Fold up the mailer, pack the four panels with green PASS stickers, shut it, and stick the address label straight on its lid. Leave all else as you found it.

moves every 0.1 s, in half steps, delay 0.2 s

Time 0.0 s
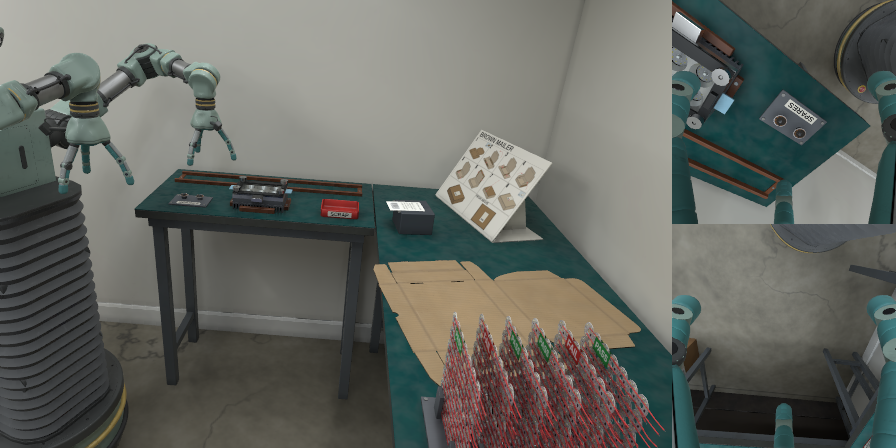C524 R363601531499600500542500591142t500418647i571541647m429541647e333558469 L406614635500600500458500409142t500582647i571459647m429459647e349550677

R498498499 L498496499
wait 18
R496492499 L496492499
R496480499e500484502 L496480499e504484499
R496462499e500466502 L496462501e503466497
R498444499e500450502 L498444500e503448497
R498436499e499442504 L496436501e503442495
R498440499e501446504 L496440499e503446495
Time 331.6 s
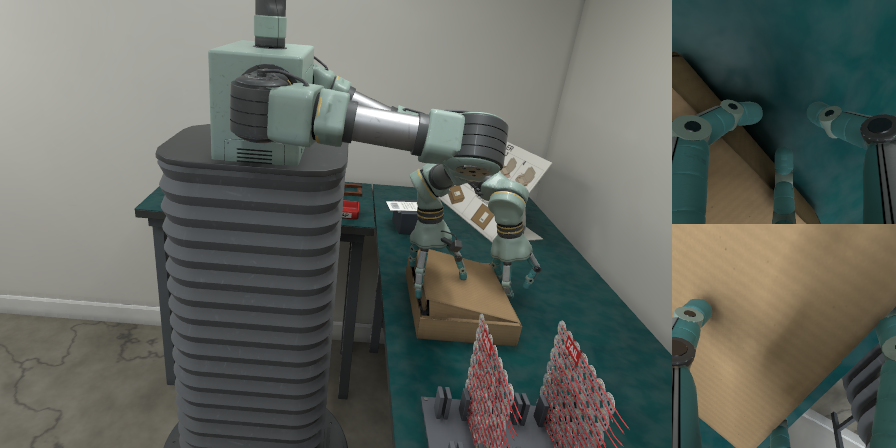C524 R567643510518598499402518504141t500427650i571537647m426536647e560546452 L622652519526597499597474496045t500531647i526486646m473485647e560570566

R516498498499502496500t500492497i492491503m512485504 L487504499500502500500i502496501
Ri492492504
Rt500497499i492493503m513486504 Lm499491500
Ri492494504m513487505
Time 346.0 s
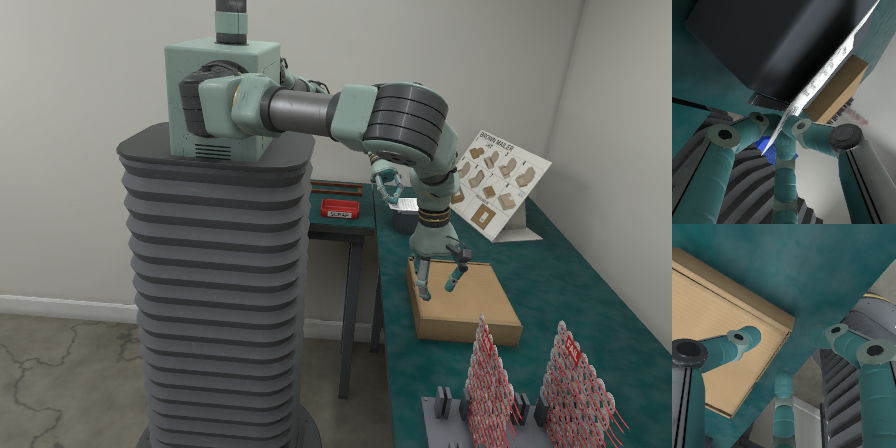C524 R559625469514599506401514506046t500469647i527515647m473515647e523532411 L556639627526562426592460499000t500506645i507496646m492497643e482564656

R525496502 L490416502
R531496503 L493418497
R538496505498500499500 L498436467
R540496505 L506460429
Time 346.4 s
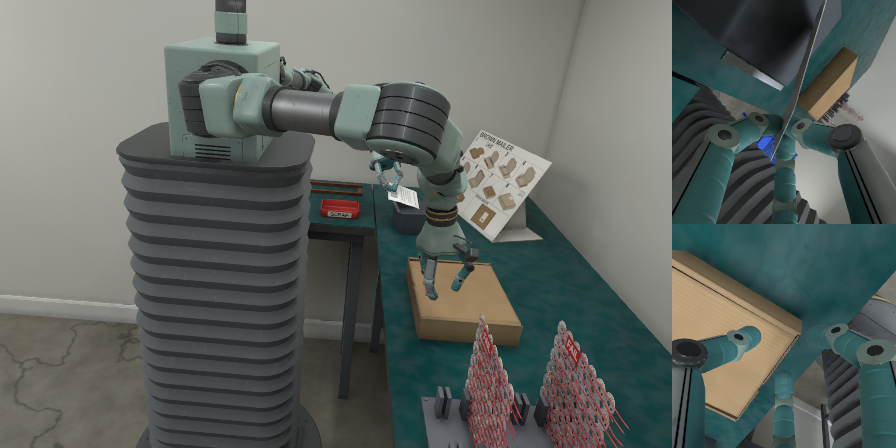C524 R563625470514599505401514506046t500469647i527515647m473515647e525532414 L554627627526562426592460499000t500506646i507495646m492497644e477555659

R540496505 L513482392498502500500
R540496503 L518494375
R538496503498500500500 L520500368500504500500
R538496503 L520502368
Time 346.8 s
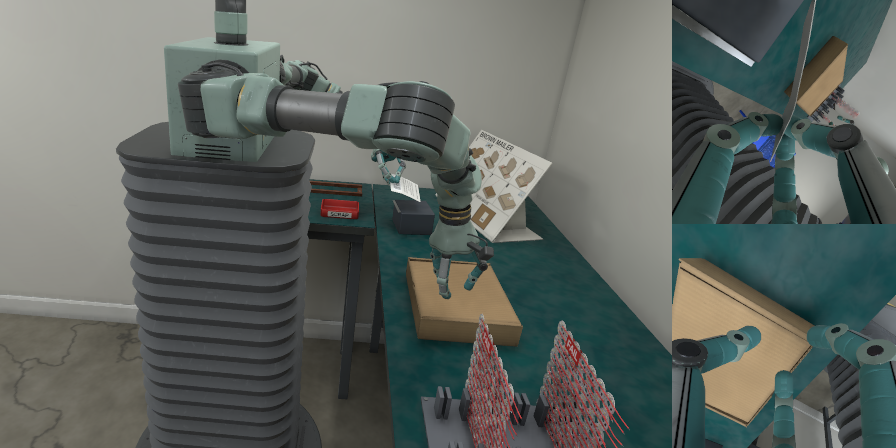C524 R570625471514599504401514505046t500469647i527515647m473515647e528532418 L556620615526562426592460499000t500506646i507495646m492496644e477554660

R538496505 L522504367
R538496505 L522504367500502498500i494505497e556532474
R540496505498500499500 L522504367
R540496505 L522502367500502500500
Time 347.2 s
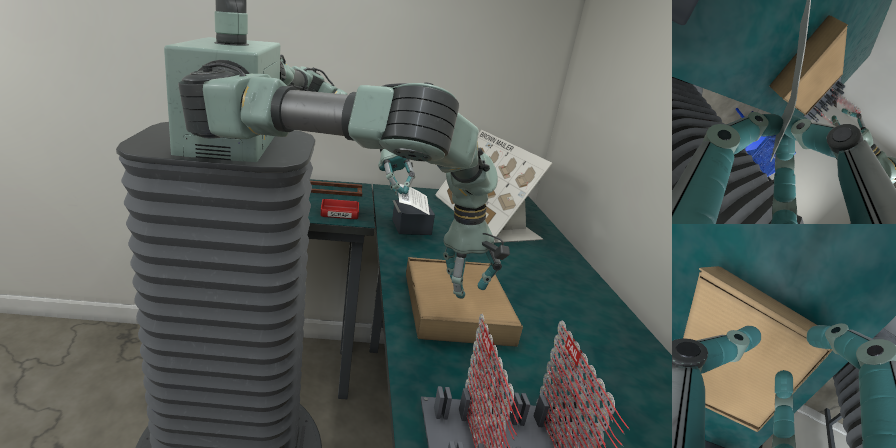C524 R577624472514599503401513505046t500469647i527515647m473515647e530533422 L560621592525562425592461497000t500506646i507495646m492496644e484559657

R540496505 L522506367500502500500
R538496505 L522506367500502500500
R538494503498500500500 L524506367500502500500
R538494505 L524506369500502500500
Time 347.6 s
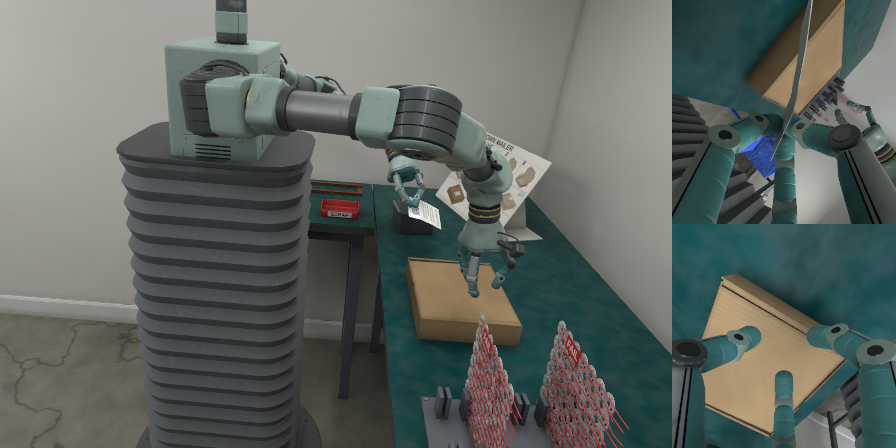C524 R585624473514599502401514505046t500469647i527515647m473515647e533534427 L564623569524562425592460496000t500506646i507495647m492496644e496565650

R538494505498500499500 L524508369500502500500
R536496506 L522508369500502500500
R531496503498500499500 L523506373e583522419
R525496502 L522508378500502500500
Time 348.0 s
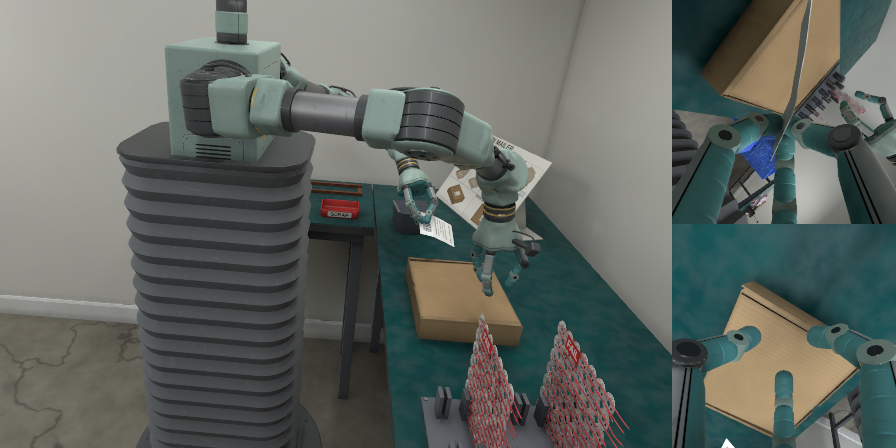C524 R592624474514599501401514505046t500469647i527515647m473515647e535536433 L568625546522561424592460495000t500506646i507495647m492496644e510571638

R519496502 L522508386
R515496501 L519506391
R515496501 L520506394t500494497i495505497
R513496501 L518506403502502500500
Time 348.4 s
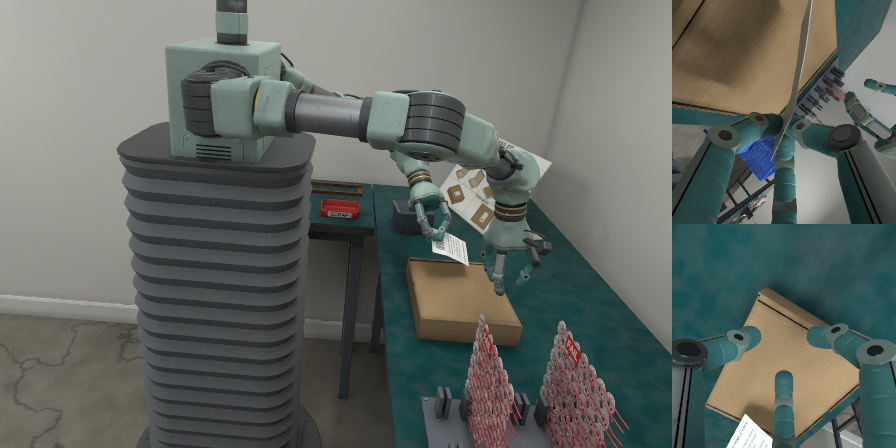C524 R597624475514599500401514505046t500469647i527515647m473515647e536537436 L573626525521561424592460493000t500506646i507495647m492496644e522574624

L511504432
L504500466
hold
hold
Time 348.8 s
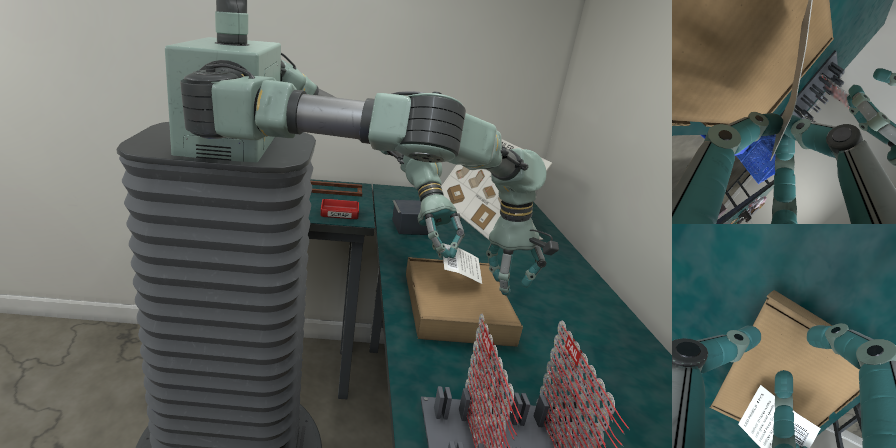C524 R600624475514599500401514505046t500469647i527515647m473515647e537538438 L576628510520562424592461492000t500506646i507495647m492496644e528577613

R498496500
hold
hold
R496502511 L498498500491502498500
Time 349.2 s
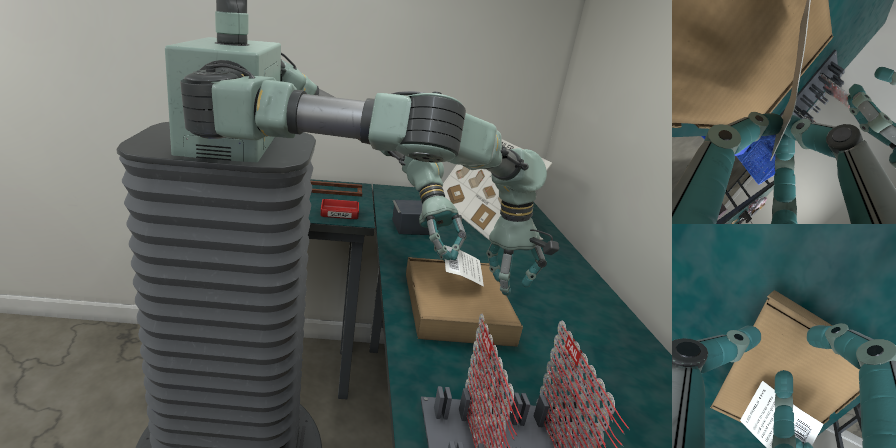C524 R600623475514599500401514505046t500469647i527515647m473515647e537538438 L576628509520562424591460492000t500506646i507495647m492496644e528577613

R495506524 L498500500485504495500
R495512540500500498500 L497508505474506494500
R496514552 L499514506467508491500
R498516560 L499524506470508493500
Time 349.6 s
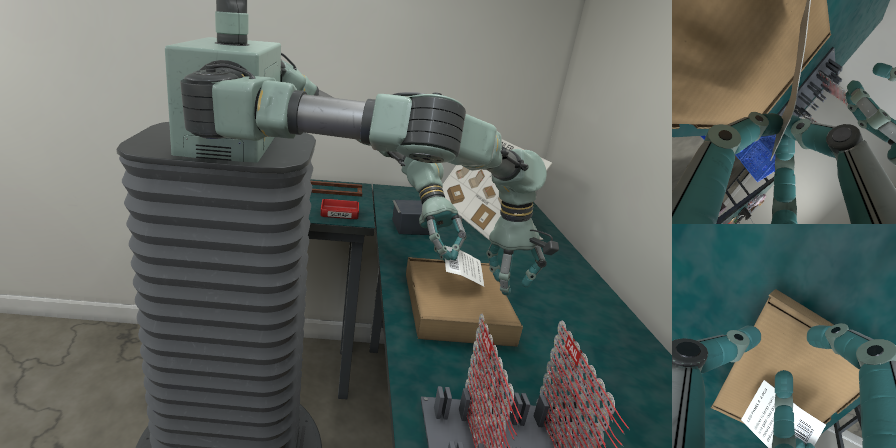C524 R600624477514599500401514505046t500469647i527515647m473515647e537539441 L576628509520557421591459493000t500506646i507495647m492496644e525580614

R496518563500500498500 L499528504476506493500
R496520563 L496526501486502495500
R496520561499498496500 L494526499
R498518560 L493520497
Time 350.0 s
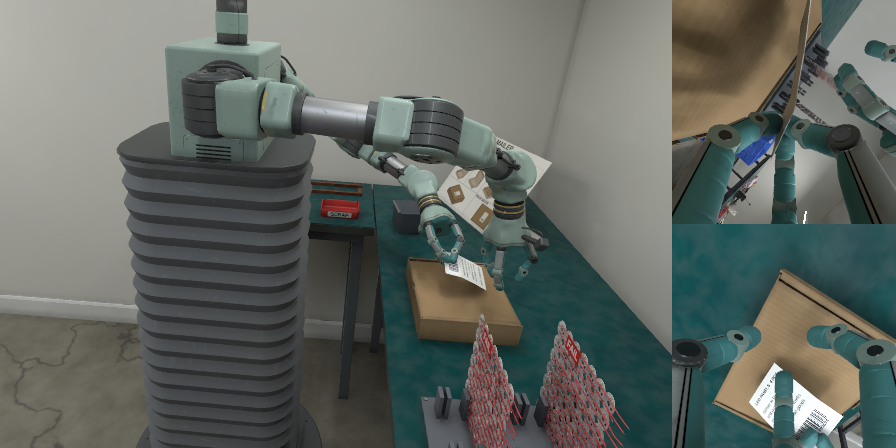C524 R600628488515599499401515505046t500469647i527515647m473515647e539542449 L576632510518542411589455497000t500506646i507495647m492496644e518592613

R496518561 L491518496
R496518561500500498500 L491514496
R495516559 L493510497
R497514550
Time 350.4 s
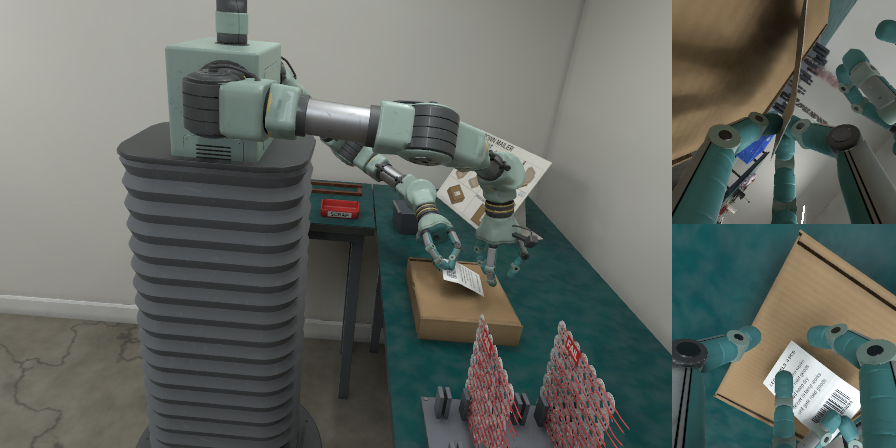C524 R600632499516599499401516504046t500469647i527515647m473515647e540546459 L575636510519541411589454498000t500506646i507495647m492496644e516595612

R497510538501500498500
R497506521
hold
hold
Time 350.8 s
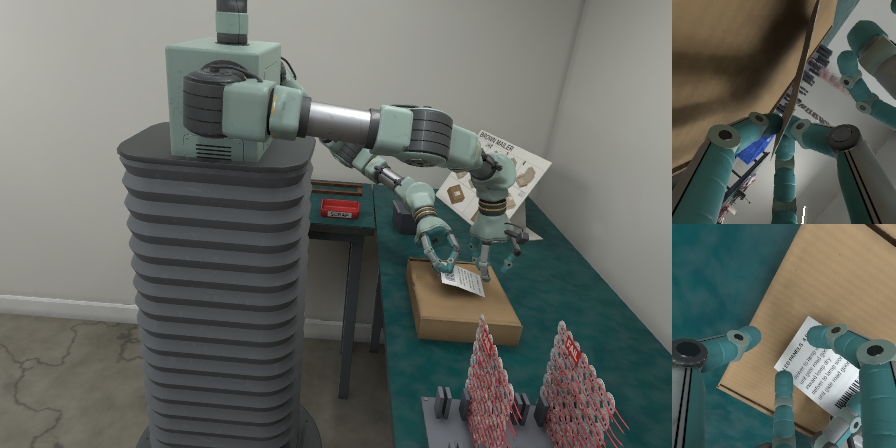C524 R600635507517599499402517504046t500469647i527515647m473515647e540549466 L575638510519541411589454498000t500506646i507495647m492496644e516595611

hold
hold
hold
hold
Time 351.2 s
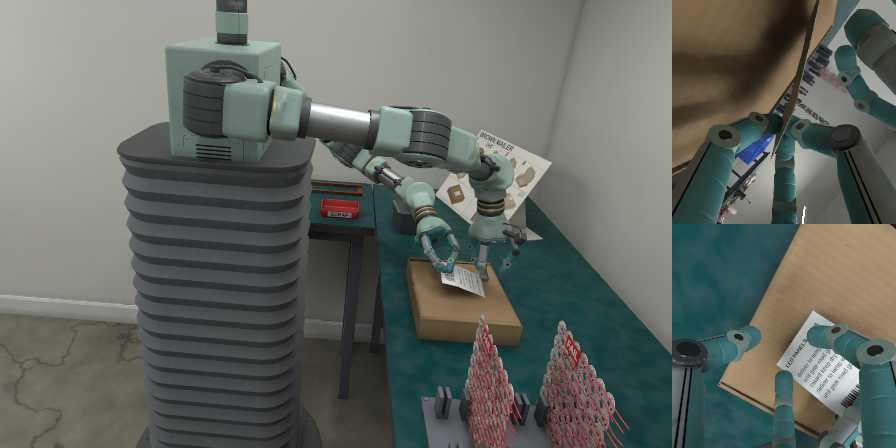C524 R600635508517598499402517504046t500469647i527515647m473515647e540549466 L575637510519541411589454498000t500506646i507495647m492496644e516595611

R495496497
hold
hold
R495496497
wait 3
R495504497
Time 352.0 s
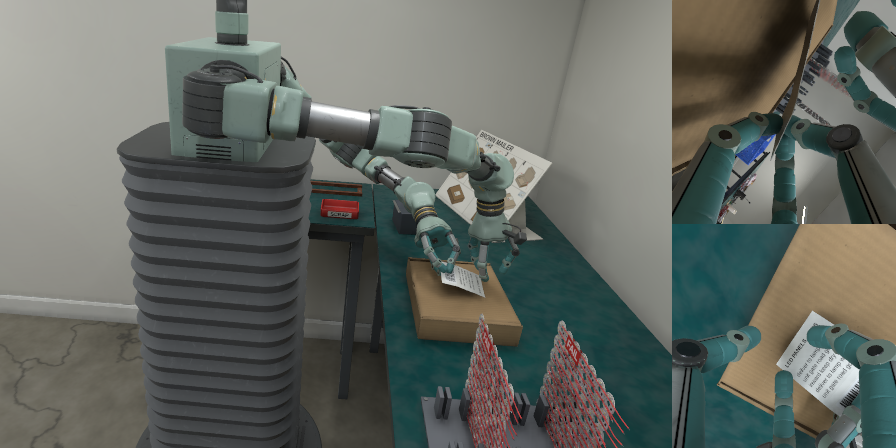C524 R600635508517598499402517504046t500469647i527515647m473515647e540549466 L575637510519541411589454498000t500506646i507495647m492496644e516595611

R495512497 L497498497
R493526497500502500500 L497500497
R494534499
R496536499 L496500499
R495532497
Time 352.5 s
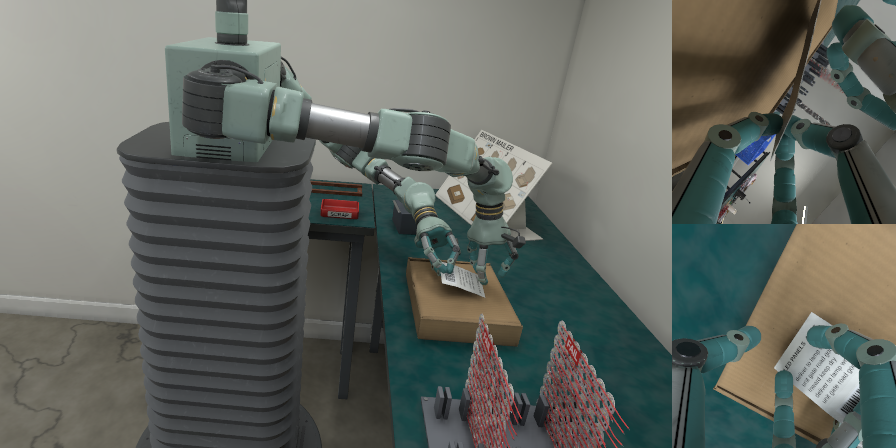C524 R600639508517599499402517505046t500469647i527515647m473515647e540552467 L575638510519541411589454498000t500506646i507495647m492496644e516595611

R495524497 L496500499
R495520497 L497500497
R496516499
R497512497 Lt500495498i493505496
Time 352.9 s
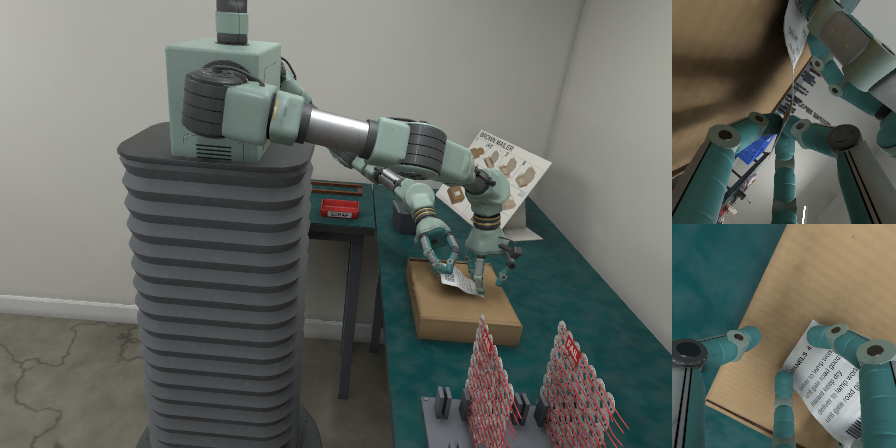C524 R600644508517599499402517505046t500469647i527515647m474515646e539556469 L575638510519541411589454498000t500506646i508495647m492497644e516596611

R495512497m499501501 L497498497
R495510497 Li492506495m504501498
Lt500494497i491507495m506501498
Ri502503501m497503502 Lt500493496i490507494m507502497
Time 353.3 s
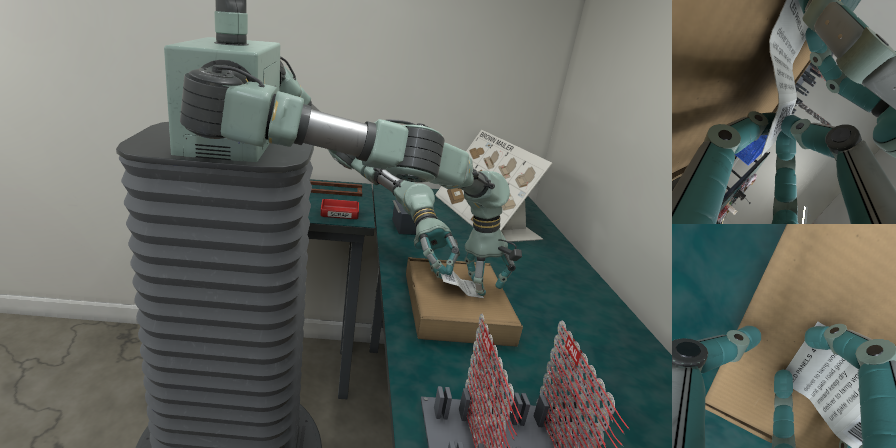C524 R600645508517598499402517505043t500469647i525514646m475514646e539557469 L575639510519541411589454498000t500506646i508495647m491497644e516596611

L498498499t500496498i492506496m504500499
Ri503504502 Lt500496497
Rm496503502
Ri504504502m495504502 Lt500496498i494504497m503500499
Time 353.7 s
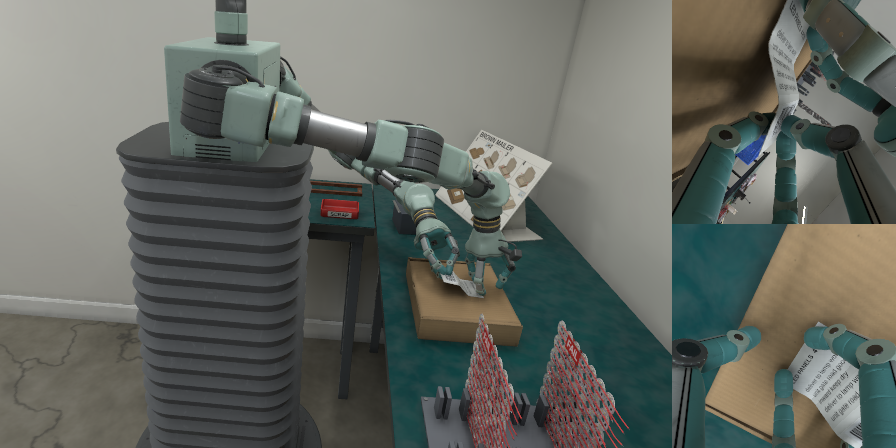C524 R600645508517598499402517505043t500469647i525514645m475514646e538557470 L575639510519541411589454498000t500506646i508495648m491497644e516596611

Ri504505502 Lt500499500i498501499m501500500
L498496499t500501500i501499500m499499500
Ri505505503m494504503 Lt500502500i502499500m498499500
Lt500503500i503499500m497498500
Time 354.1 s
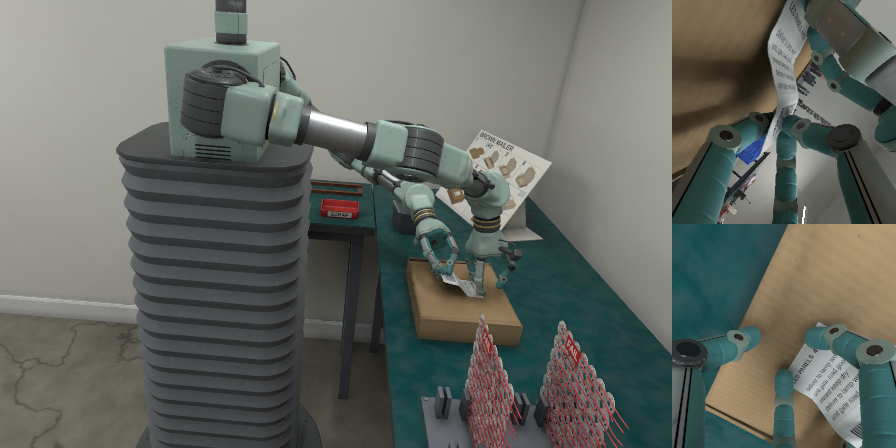C524 R600645508517598499402517505043t500469647i525514646m475515646e538557470 L575639510519541411589454498002t500507646i509494648m491497644e516596611

Lt500504500i504498499m496498500
Ri506505502m493504502 Lt500513500i512494498m489492501
Ri507506502 Lt500518500i518491498m485489502
Rm492504502 L500498502500500500500i518491497m489491502
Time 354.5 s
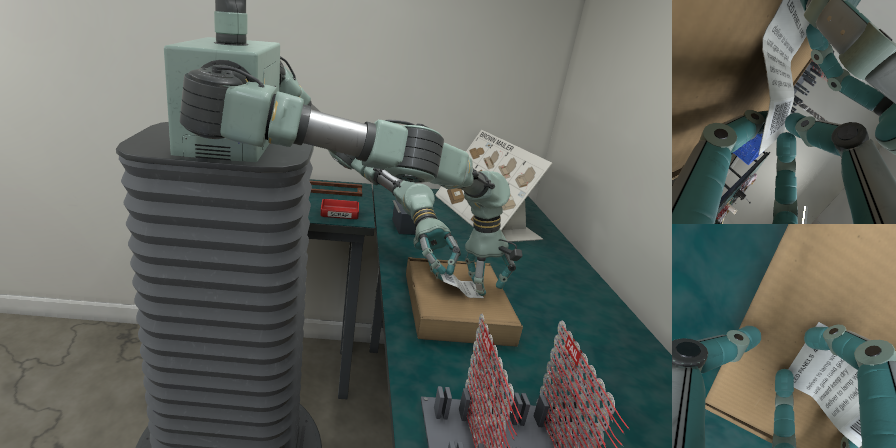C524 R600645508517598499402517505043t500469647i525514646m475515646e538557470 L575639509519541411589454498013t500513646i513491647m486494644e516596611

Li513493498m495496501
Ri506504502 Li508496499
Ri505503502 L498500499
Ri504502502 Li506497501
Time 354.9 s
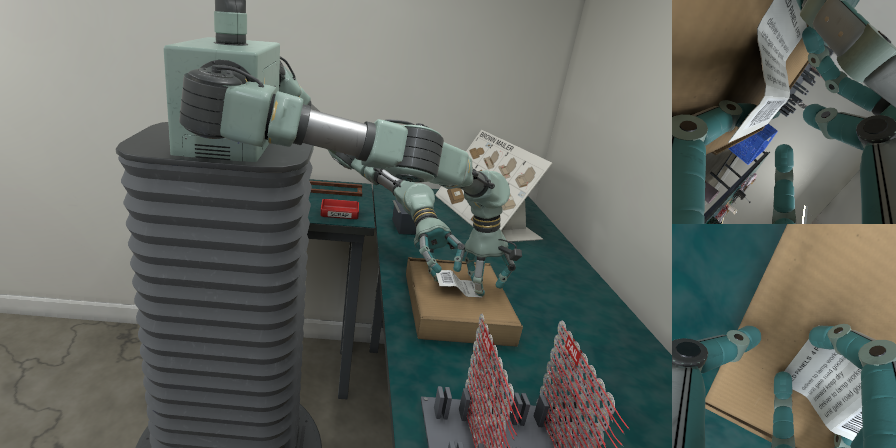C524 R600645508517598499402517505049t500469647i528518647m471516647e538557470 L575638510519540410589454498041t500528646i526485644m476486646e516596611

Rm498503502 Li505498502
Ri503501501m498503501
Rm499503501 Li504498503
Ri503501501m499503501 Li503499503
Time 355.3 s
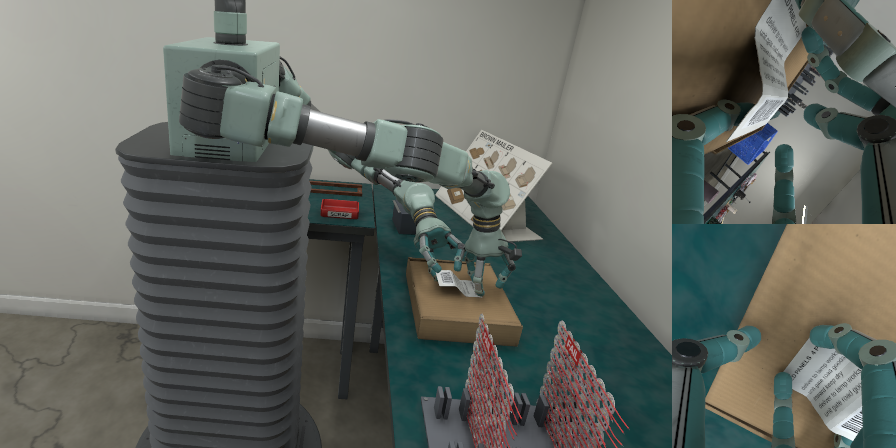C524 R600645508517599499402517505049t500469647i528517647m471516647e538557470 L575638510519541411589454498041t500528646i527485645m476486646e516596611

Ri502500501
Rm500503501 Li502499502
Ri501500501
Rm500503501 L499498496
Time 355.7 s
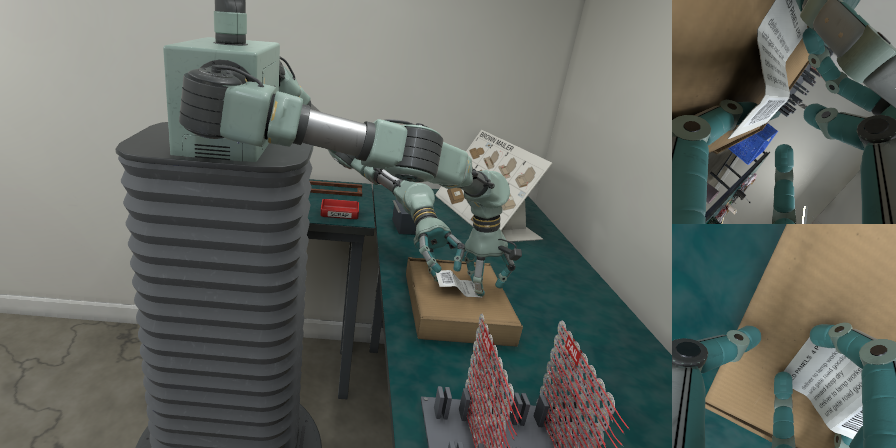C524 R600645508517599499402517505049t500469647i529517647m471516647e538557470 L575638510519541411589454498041t500528646i526485647m476486646e516596611

Ri500499501m501503501 L499496496i501500501
L498494499
L488494509504500501500
Ri499499501m502503501 L479492524511500502500i498501499
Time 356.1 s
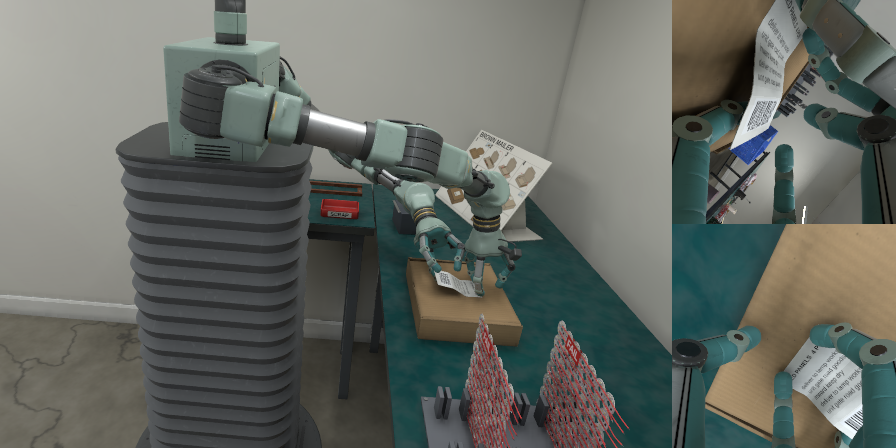C524 R600645508517599499402517505049t500469647i529517647m471516647e539557470 L575638510519541411589454497042t500528646i527485648m476486646e516596611

Ri499498501m502503500 L470488538517500504500i497501499
Rm503503500 L466484549522500505500
Ri498498500 L462474565528500506500
Rm503502500 L457464580532500507500e509402572
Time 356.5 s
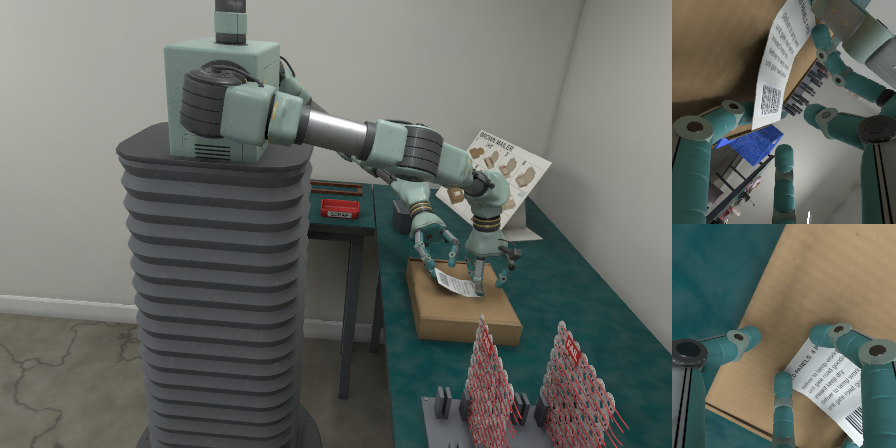C524 R600645508517599499402517505048t500469647i528517647m472516647e538557470 L571637516518549414589456494040t500528646i525485647m476486646e517589618

R489510496500500502500i498498500 L457452596526500506500e488408581
R481510496500500508500 L459444604e463426585
R469510497500500516500 L467438602e445446581
R459510499501500520500m501502501 L477436592e446454568
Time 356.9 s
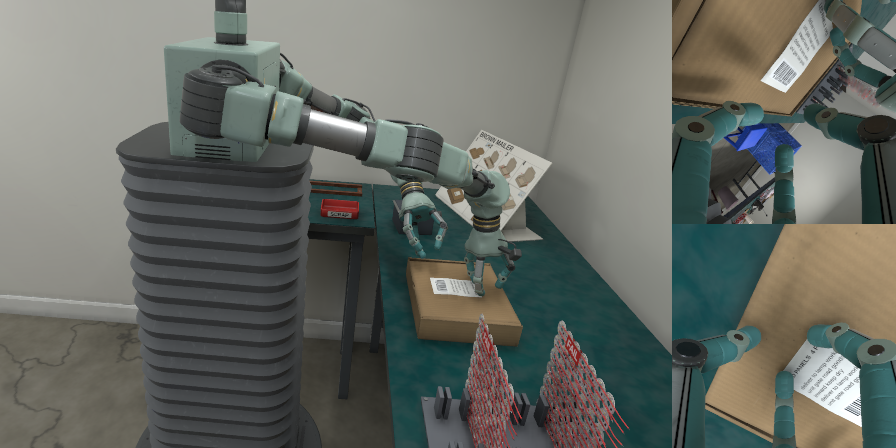C524 R599645508515599499401516505045t500469647i527513647m474515646e539557470 L564630532517562423591460488040t500528646i525486647m476486646e515573632

R451508499500500518500i500503501 L487448565e463466544
R446508498501500514500i501504501m498504501 L493468539
R444506499i502505501m497505502
R444506497i503505501m496505502 L499494502
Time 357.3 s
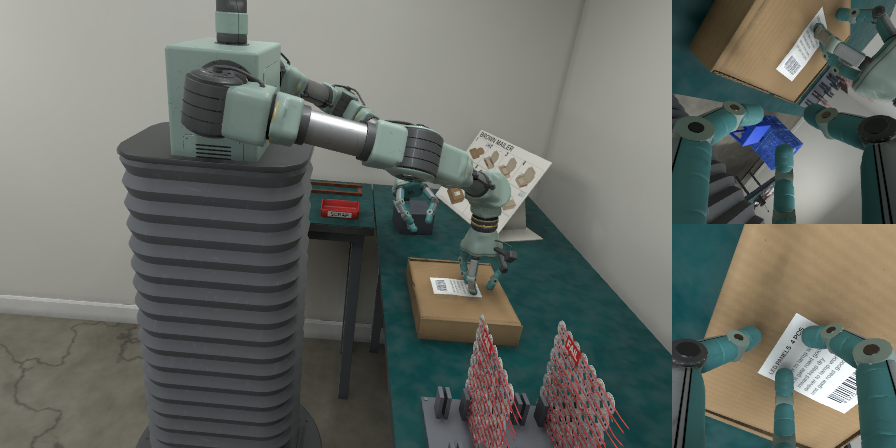C524 R592646508505600499400505505041t500469647i524512646m477514646e539557469 L561622546516562423591460487040t500528646i525486647m476486646e507566642

R442504499501500504500i503506502m495505502
R440506500i504506502
R441506502m494505502
R440504500i504505501
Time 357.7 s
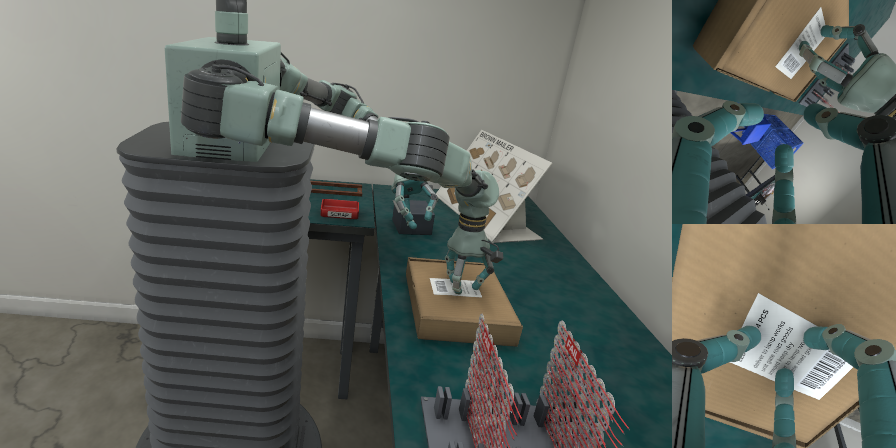C524 R584646509503600500400503505044t500469647i525515646m475516646e539554463 L561621547516562423591460487040t500528646i525486647m476486646e506566643

R440504500e503488485 L497496497
R442504497m496504501
R442504499
R444502499i502502501
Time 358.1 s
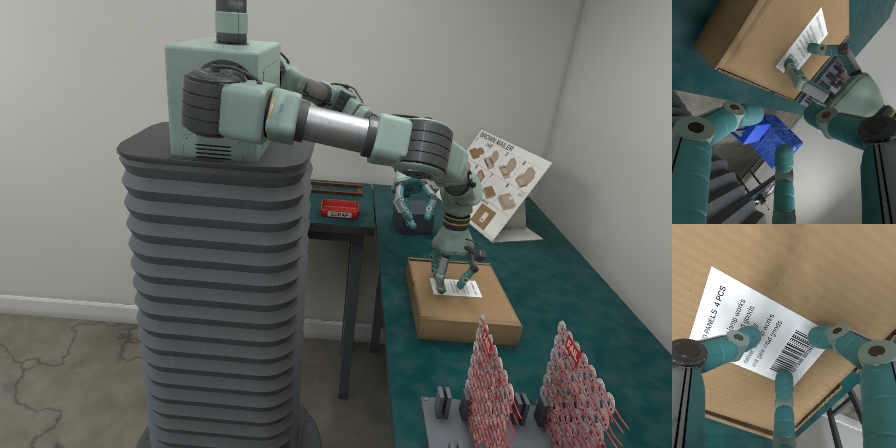C524 R575646509503600500400503505047t500469647i527517647m473516647e540551459 L561621547516562423591460487040t500528646i525486647m476486646e506566643

R451494499
R459480499500500498500i501500501m499502501
R471458499499500496500m500500501
R482434492500500492500i498498499m502497499
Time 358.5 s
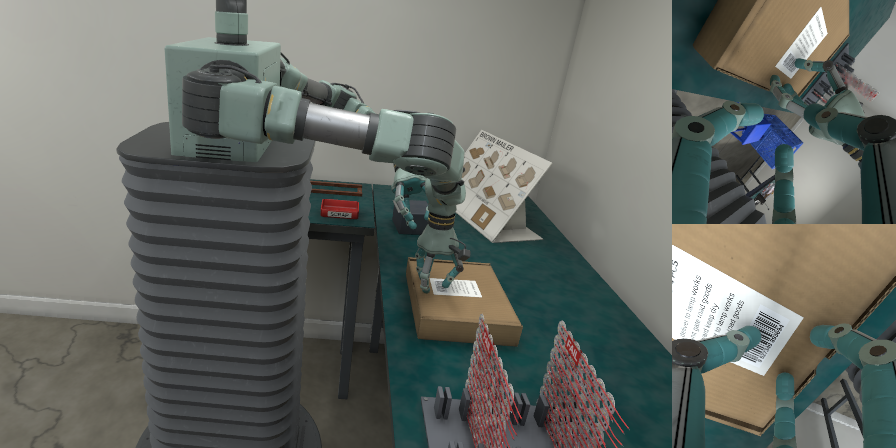C524 R567645509503600500400503505051t500469647i529518648m470519647e540548456 L561621546516562423591460487040t500528646i525486647m476486646e506566643

R486410475500500490500i498498499m503497499
R484396450499500488500i498498499
R482398424499500488500
R481412402500500490500m501499500
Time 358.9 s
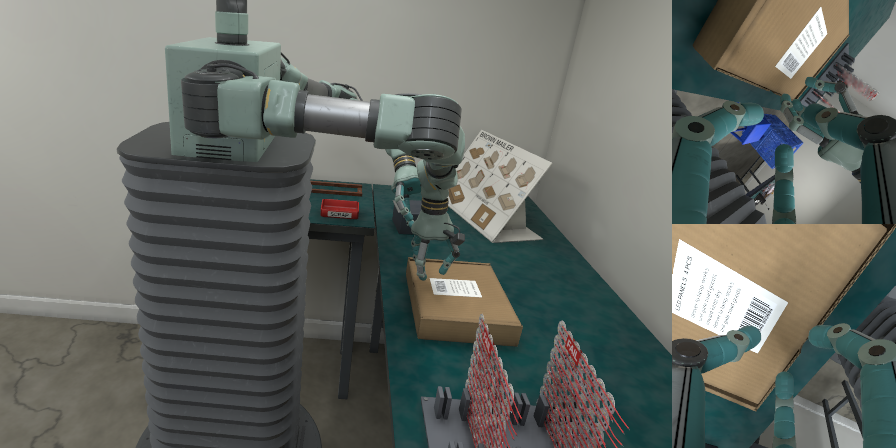C524 R564632506509600499400509505047t500469647i527516647m472517647e539537449 L561621547516562423591460487040t500528646i525486647m476486646e506566643

R479430386
R480446381499500496500
R483462395
R487476419
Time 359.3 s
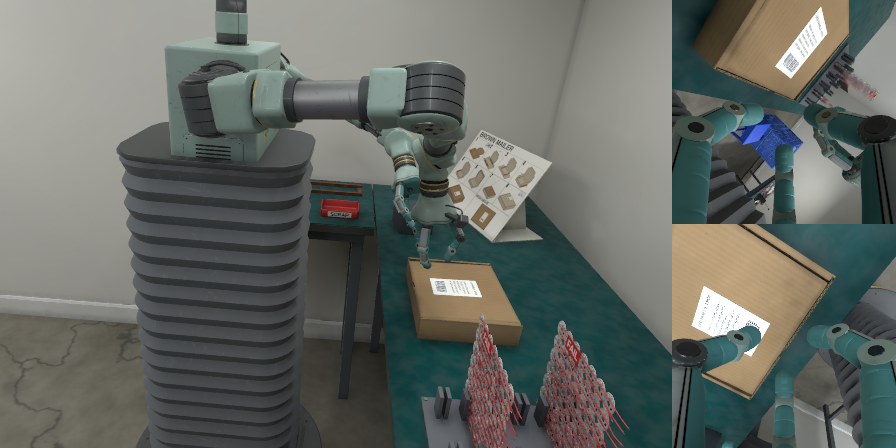C524 R561619488514599499401514505046t500469647i527516647m473516647e533525431 L561621546516562423591460487040t500528646i525486647m476486646e506566643

R493486452
hold
hold
R498498500500500500500
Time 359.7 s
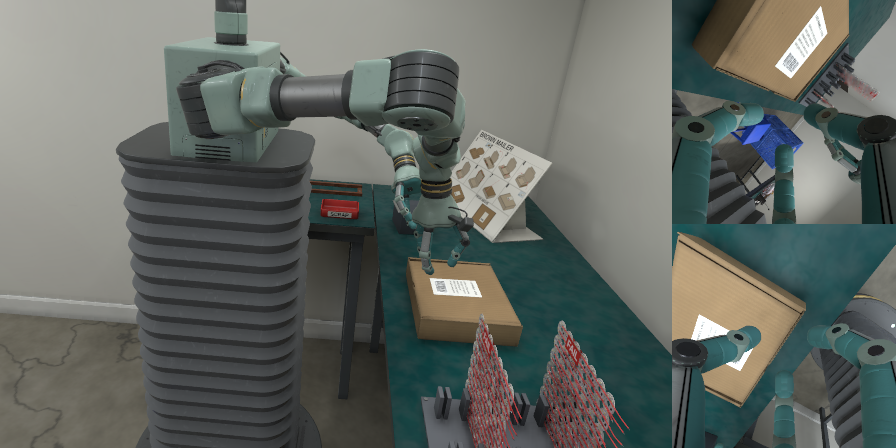C524 R560616477514599499401514505046t500469647i527516647m473516647e528522421 L561621546516562423591460487040t500528646i525486647m476486646e506566643

L498498499
hold
hold
hold
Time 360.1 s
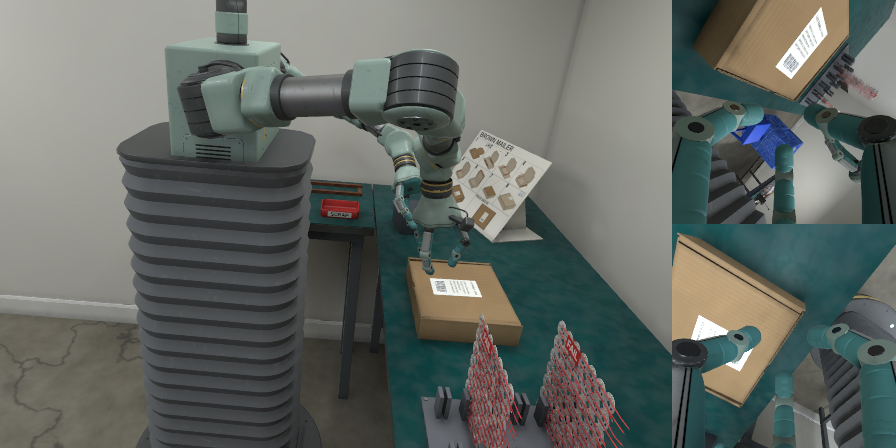C524 R560616477514599499401514505046t500469647i527516647m473516647e528522421 L561621547516562423591460487040t500528646i525486647m476486646e506566643

hold
hold
hold
hold
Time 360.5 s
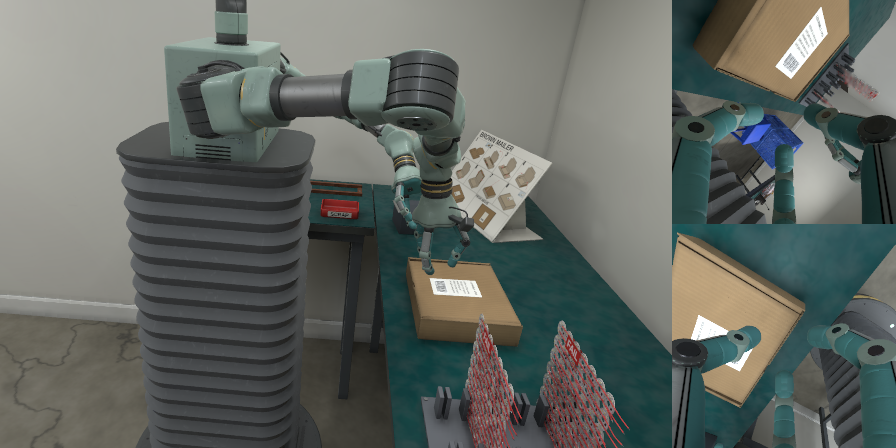C524 R560616477514599499401514505046t500469647i527516647m473516647e528522421 L561621546516562423591460487040t500528646i525486647m476486646e506566643

hold
hold
hold
hold
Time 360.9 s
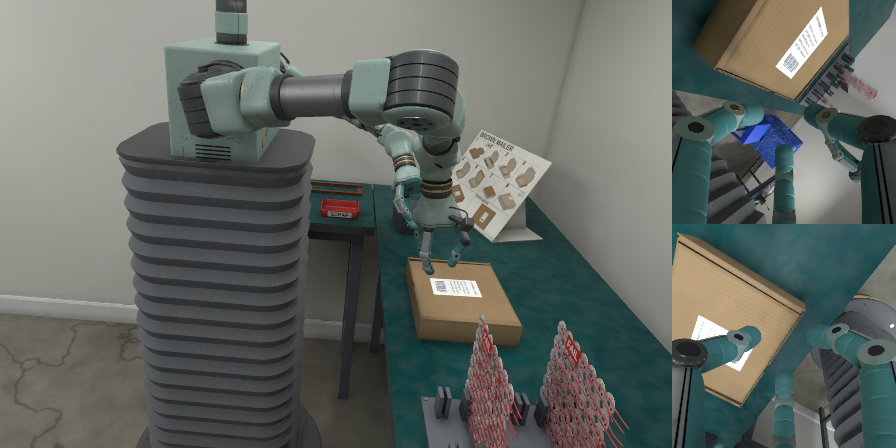C524 R560616477514599499401514505046t500469647i527516647m473516647e528522421 L561621546516562423591460487040t500528646i525486647m476486646e506566643

done
